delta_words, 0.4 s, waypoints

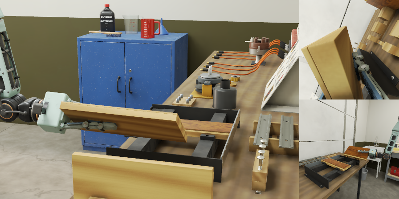R -104 368 1154, 96 5 -26, -20 79 -58, 19. Base. Camera 521, 0 26 96, 100 0 0

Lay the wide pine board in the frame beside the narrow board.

R right 14 down 30 away 74 tipaway 24 tipright 7 close 18 B500500500
